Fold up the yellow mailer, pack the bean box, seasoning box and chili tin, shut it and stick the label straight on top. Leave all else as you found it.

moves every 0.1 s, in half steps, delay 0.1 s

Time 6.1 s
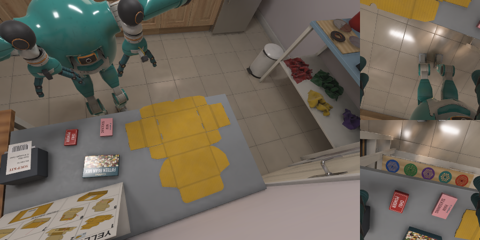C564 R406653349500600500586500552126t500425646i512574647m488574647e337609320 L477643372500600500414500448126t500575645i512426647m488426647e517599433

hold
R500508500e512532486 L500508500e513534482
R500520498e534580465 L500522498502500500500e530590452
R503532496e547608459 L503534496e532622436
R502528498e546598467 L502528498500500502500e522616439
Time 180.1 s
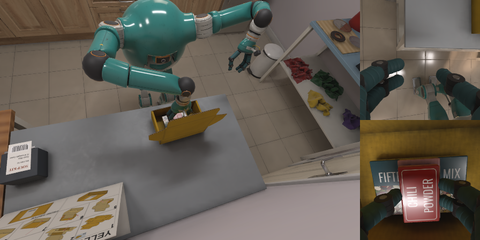C564 R526686337504599490406500467043t500470645i512530647m488530646e450617347 L596659401485592464406475478040t500529645i512473646m488472646e626634487

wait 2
Rt500510498i500492498m500493498
Rt500503500i500497500m500498500
Rt500499500i500501500m500501500
Rt500498500i500502500m500502500
Rt500497500i500504500m500504500
R500502500t500496500i500505500m500505500
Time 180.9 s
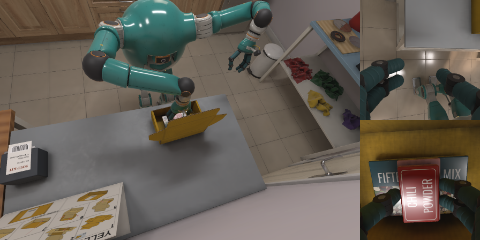C564 R526686337503599490406500467048t500467645i512532647m488532646e450617347 L596659400485592464406475478040t500529645i512473646m488472646e626634487

Rt500492500i500508500m500508500
hold
hold
hold
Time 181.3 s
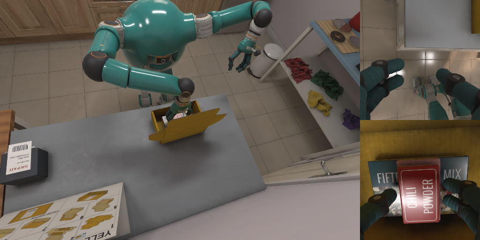C564 R526686337503599490406500467063t500459645i512539647m488539646e450617347 L596659400485592464406475478040t500529645i512473646m488472646e626634487

hold
hold
R500478500t500509500i500491500m500492500 L498496490500506500500t500499500m500501500
R498456500t500512500i500488500m500488500 L494488473498512498500t500494499i500504499m500505499
R490444500498500500500t500512500i500488500m500488500 L488478448499522496500t500499500i500501500m500501500
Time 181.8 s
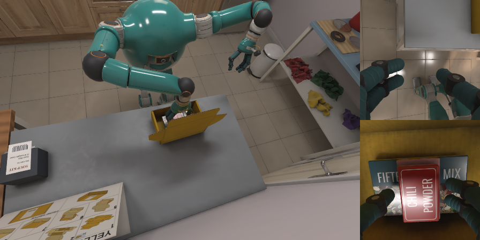C564 R526683337503599490406500467055t500463646i512536647m488536646e449615348 L595659399484592464405475481039t500529645i512473646m488472646e627633483

R480440501496500497500t500502500i500498500m500499500e474468514 L483470425497532495500t500493498i500505499m500505499
R462434498501504494500t500506499i500495499m500496500e451468515 L481466412497540495500t500500501i500500501m500500501
R445428491510510489500t500501500i500499500m500499500e431480512 L480462406497542493500t500496500i500503500m500503500
R430434479527520482500t500506499i500495499m500495499e416502505 L479460402495544493500t500502501i500499501m500499501
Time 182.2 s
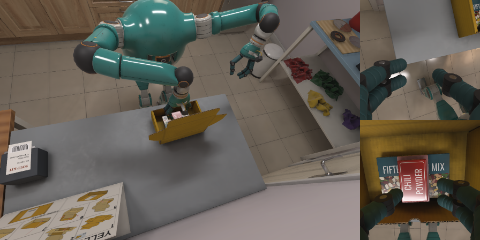C564 R518667336508599491405505471038t500472645i512527646m488528646e438609350 L591651379477592468403479510032t500524645i512476646m488476646e630624462

R420448467544530476500t500502500i500498500m500498500e409522502 L479460402495544493500
R415456461555534474500t500503500i500497500m500498500 L479460402495542493500
R413456458559534473500t500508498i500494499m500494499 L479462404495544493500
R415460459559536473500t500501500i500499500m500499500 L476468407495550491500
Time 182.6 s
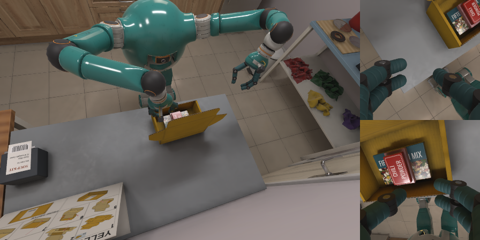C564 R500655329529592525404529501030t500476645i512524646m488525646e419616351 L587642358472593475411485543033t500525645i512475647m488475647e625618437

R421462459559536473500t500497501i500501501m500500501 L475474411493556491500e451478401
R440466458561536473500i500503501m500502501 L472484419493562491500
R460470459559536471500t500497501 L471492427494568489500
R480476458559536471500 L470504435494564489500
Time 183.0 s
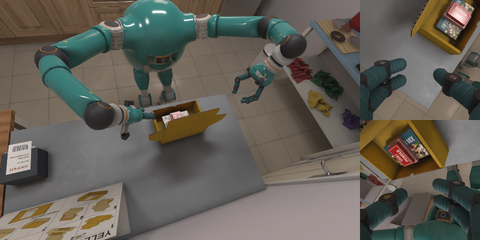C564 R488648321553570548416538538033t500474646i512524647m488525647e411625350 L582638342469594484435491576033t500525645i512475647m488475647e612614414

R494480459559536473500 L470510445493554491500
R502480460559536473500 L475510464495536495500
R504480460559536471500 L485510481496520497500
R504480460559536471500e477532505 L493506493
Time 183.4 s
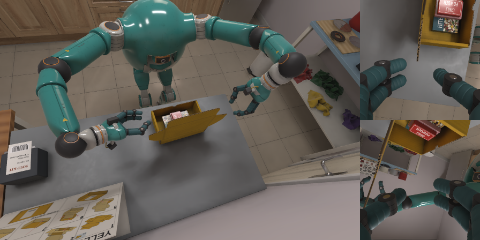C564 R487641311581526552442525578034t500474646i512525647m488525647e409634348 L576640331469595492466497594033t500525645i512475647m488475647e603615403

R508480463557534472500
R519482467548530475500
R532482475537524481500
R547488487524514490500
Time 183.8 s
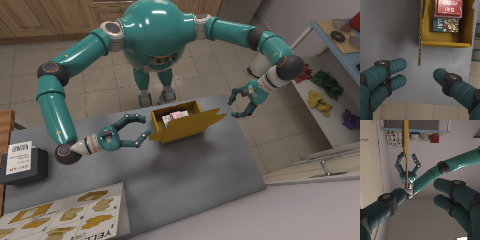C564 R492636303593494536464501593034t500474646i512525647m488525647e405639350 L576640331470595492467497594033t500525645i512475647m488475647e603616403

R559494501511506494500
R559498511
R554498516500502500500
R550500518
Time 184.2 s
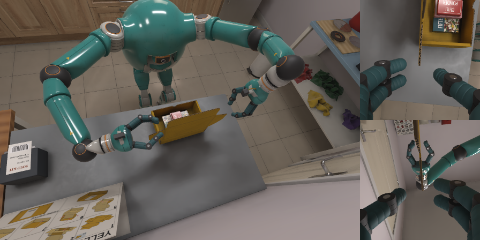C564 R504635305594490533466497594034t500474646i512525647m488525647e408640348 L576640331470595492467497594033t500525645i512475647m488475647e603616403

R544500515
R533500511
R519500507
R508500503
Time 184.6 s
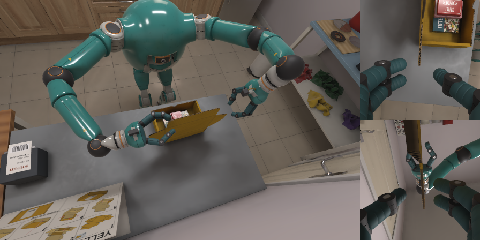C564 R512635307594490533467497594034t500474646i512525647m488525647e410640347 L576640331470595492467497594033t500525645i512475647m488475647e603616403

hold
hold
Rt500505500i500495500m500496500
Rm500495500
Rt500506500i500495500m500495500
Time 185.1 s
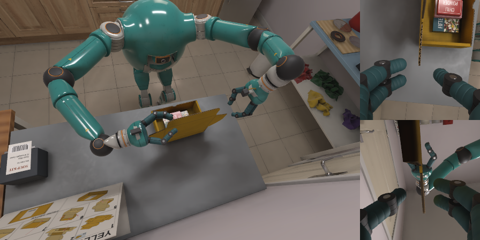C564 R512635308594490533467497594027t500477646i512522647m488522647e410640347 L576640331470595492467497594033t500525645i512475647m488475647e603616403

Rt500506500i500494500m500495500
Rt500506500i500495500m500495500
Rt500506500i500494500m500495500
Rt500506500i500494500m500495500
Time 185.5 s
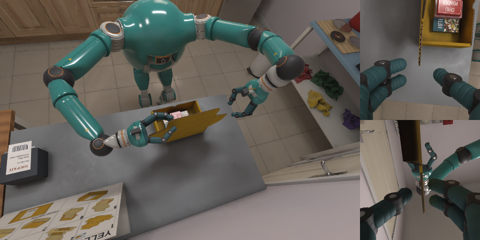C564 R512635308594490533467497594015t500484646i512516647m488517647e410640347 L576640331470595492467497594033t500525645i512475647m488475647e603616403

Rt500505500i500494500m500495500
Rt500505500i500494500m500495500
Rt500505500i500494500m500495500
Rt500505500i500494500m500495500
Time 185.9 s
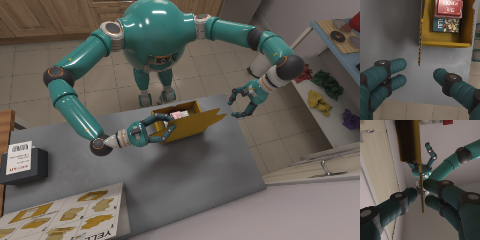C564 R512635308594490533467497594004t500490646i512510647m488512647e410640347 L576640331470595492467497594033t500525645i512475647m488475647e603616403

Rt500505500i500497500m500495500
Rt500500499i500499499m500495500
Rt500506497i500493497m500496498
Rt500516491i500486493m500489494
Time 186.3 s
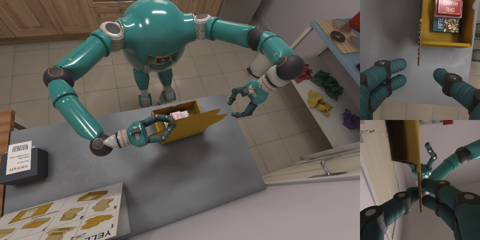C564 R512635308594490533467497594000t500491646i512508647m488508647e410640347 L576640331470595492467497594033t500525645i512475647m488475647e603616403

Rt500525486i500480490m500483491
Rt500526484i500479489m500482490
hold
Ri500479489
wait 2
R495500503484500496500
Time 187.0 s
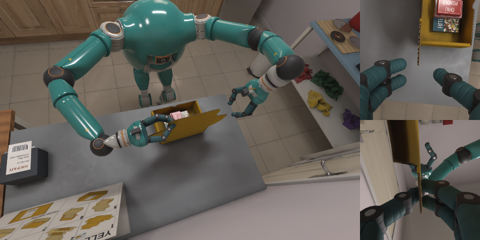C564 R512635308594490533467497594000t500493645i512507647m488507646e410640347 L576640331470595492467497594033t500525645i512475647m488475647e603616403

R493500509467500489500e496502501
R492502515452500482500e491502503
R493506519437500478500
R493512521427500476500
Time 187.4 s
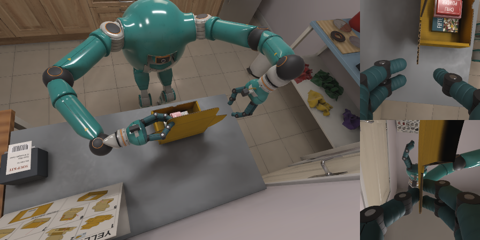C564 R510635311593490536469534589000t500493645i512509647m488506645e408641348 L576640331470595492467497594033t500525645i512475647m488475647e603616403

R493518521421500474500i500476488m500484492
R493526519417500473500
R494532515417500473500t500525485i500474487m500486493e491516503
R496536510417500473500
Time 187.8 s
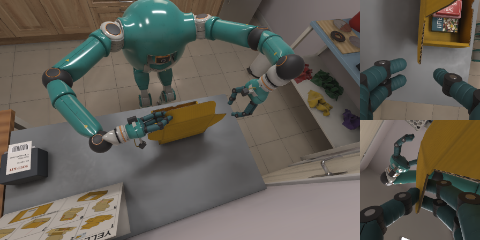C564 R509638316591494541482584552000t500493645i512508647m488505646e406645348 L576640331470595492467498594033t500525645i512475647m488475647e603616403

R497536508417500473500
R497534504425498476500i500477489m500485492
R498530500434498480500
R500524498450500484500
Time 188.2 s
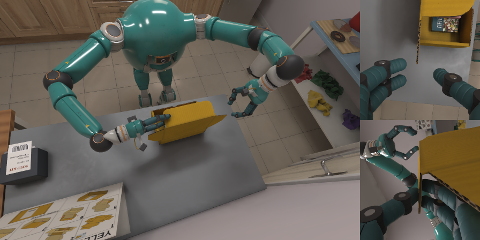C564 R508644317590500543501600498000t500493645i512507647m488506646e406649348 L576640331470595492467498594033t500525645i512475647m488475647e603616403

R501520496465500489500e502506498
R501514496481500495500
hold
hold
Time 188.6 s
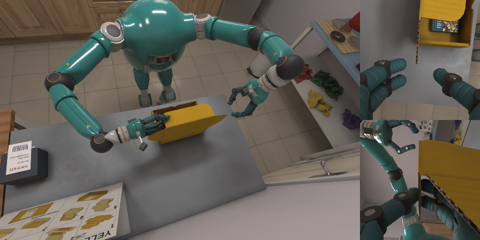C564 R508646317590502543507598481000t500493645i512507647m488506646e405650348 L576640331470595492467498594033t500525645i512475647m488475647e603615403

hold
R500502498512500504500t500514493i500489495m500492496
R500498500523500508500t500499500i500499500m500499500
R500490500542500515500t500498500i500501500m500501500
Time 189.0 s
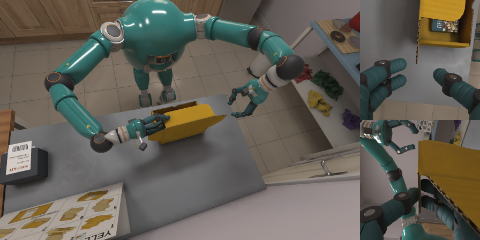C564 R508646317590501543504599488000t500491646i512507647m488507646e405649348 L576640331470595492467497594033t500525645i512475647m488475647e603615403

R500482498561500522500t500498500i500503500m500503500
R501478494569500523500t500498499i500504500m500504500
R499480492569500523500t500494499i500509500m500509500e504480499
R494482489560500519500t500485499i500516500m500516501
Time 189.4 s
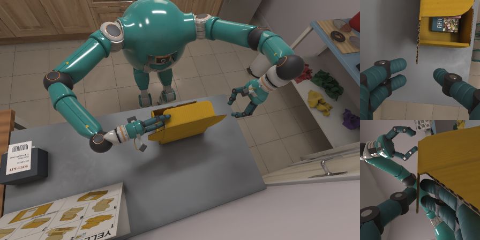C564 R508641316591496542487592536008t500486646i512511647m488511646e406646348 L576640331470595492467497594033t500525645i512475647m488475647e603615403

R484486487546500515500t500483499
R478492488527500510500t500491500
R469496489t500498500m500504500
R454498485495500505500
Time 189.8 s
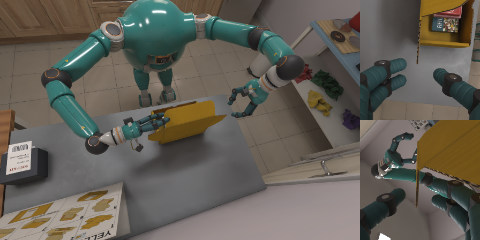C564 R503639313591494541480581555034t500472645i512524647m488524647e404644349 L576640331470595492467497594033t500525645i512475647m488475647e603615403

R439498478486498510500
R438492480471494520500t500501500
R446490484455490529500
R457488489442488536500
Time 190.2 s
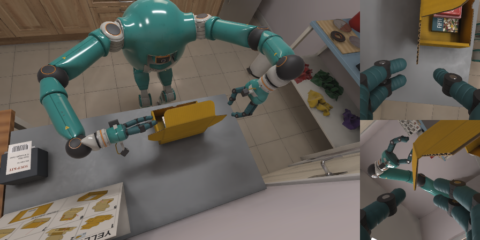C564 R491639309590511543469586541034t500474645i512525647m488525647e404639350 L576640331470595492467497594033t500525645i512475647m488475647e603615403

R463488492437488539500e518438503
R465488493435486541500e515436510
R469490493435484539500
R481492491439474529500
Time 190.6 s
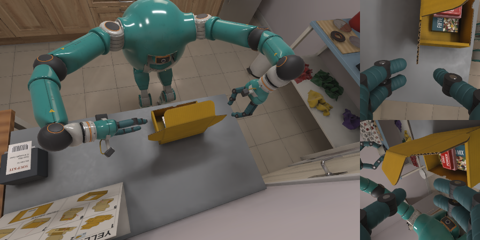C564 R483637307576555535443582494033t500474645i512525647m488525647e407626352 L576640331470595492467497594033t500525645i512475647m488475647e603615403

R491494491444462520500
R504496488451450513500
R514498488456440507500
R520500489457436503500
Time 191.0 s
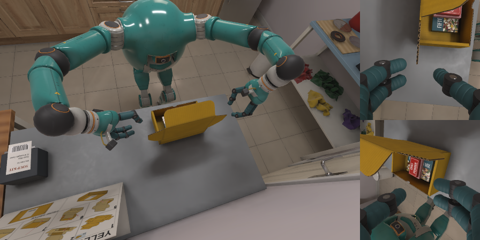C564 R481636305558577528444562445033t500474645i512525647m488525647e418622349 L576640331470595492467497594033t500525645i512475647m488475647e603615403

R520498489457434503500
R518498489459434504500
R518500489459434504500
R518500489457434503500
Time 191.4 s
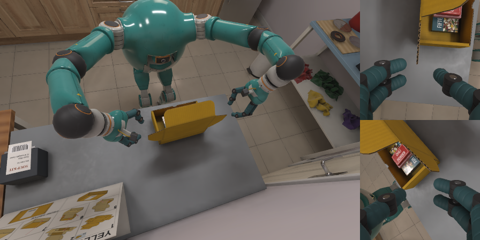C564 R485636302542587527481537409033t500474645i512525647m488525647e432618347 L576640331470595492467497594033t500525645i512475647m488475647e603615403

R520500491459436504500e527480506
R523504495465444503500
R525508498471454502500
R520512499482472501500
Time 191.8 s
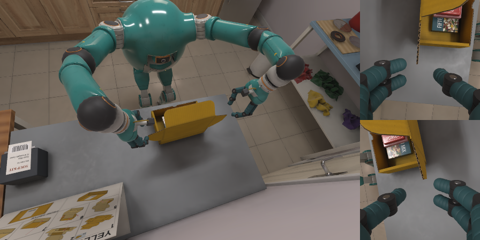C564 R489637301530594517524509403033t500474645i512525647m488525647e436616348 L576640331470595492467498594033t500525645i512475647m488475647e603615403

R516512502490488500500
R508506503496496499500
hold
R502500500
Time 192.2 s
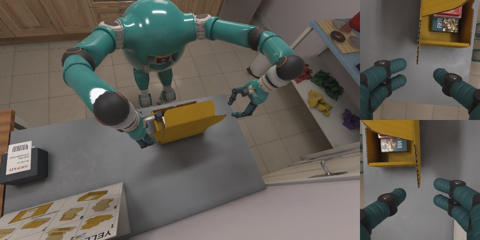C564 R492639301528595513533503406033t500474645i512525647m488525647e435616347 L576640331470595492467497594033t500525645i512475647m488475647e603615403

hold
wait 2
R500508500 L498506498
R504518503 L495516493500502500500
R506530503500502500500 L489530490
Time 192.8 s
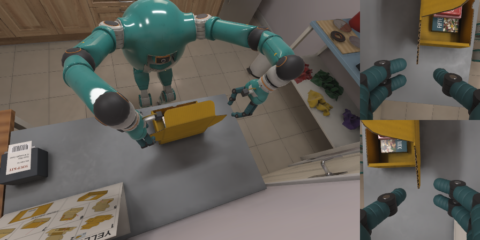C564 R493641301528595513533503406033t500474645i512525647m488525647e434617347 L575642330470595492467497594033t500525645i512475647m488475647e603616402

R508540503500504500500 L484538487502504500500
R509544505 L483542489
R511540506 L485544494
R510532504 L490534496
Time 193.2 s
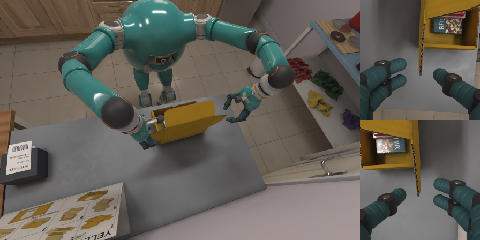C564 R494649302528595512531503405033t500474645i512525647m488525647e430622346 L572650328469595493469496595033t500525645i512475647m488475647e604620401

R506520503 L494522499e504502501
R502510502 L496510499
hold
R502500500
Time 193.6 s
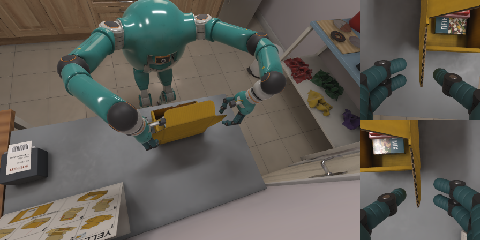C564 R495653302528595512531503405033t500474645i512525647m488525647e429623346 L571654328469595493469497595033t500525645i512475647m488475647e604621401

hold
hold
hold
Rt500505500i500494500m500494500 Lt500496500i500505500m500505500
hold
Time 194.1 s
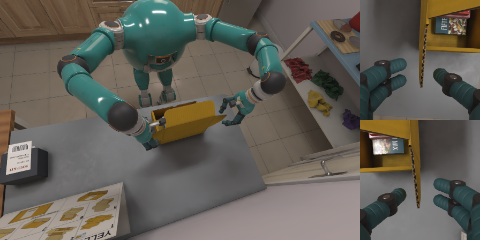C564 R496653302528595512531503405029t500476645i512523647m488522647e429623346 L571654328469595493469497595030t500524645i512477647m488477647e604621401

Rt500505500i500494500m500494500 Lt500496500i500505500m500505500
Rt500505500i500494499m500494499 Lt500496500i500505500m500505500
Rt500505500i500494499m500494499 Lt500496500i500505500m500505500
Rt500505500i500494500m500495500 Lt500496501i500505500m500505500
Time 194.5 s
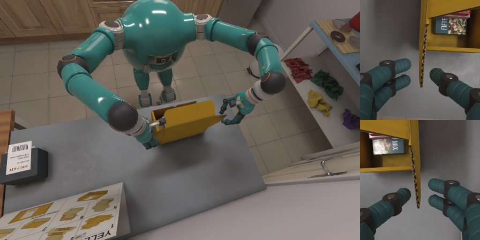C564 R496653302528595512531503405016t500482645i512516646m488515646e429623346 L571654328469595493469497595019t500519645i512483647m488483647e604621401

Rt500505500i500495500m500496500 Lt500496501i500505500m500505500
Rt500505500i500495500m500496500 Lt500496500i500505500m500505500
Rt500505500i500495500m500495500 Lt500494500i500505500m500505500
Rt500505500i500495500m500495500 Lt500494500i500505500m500506500
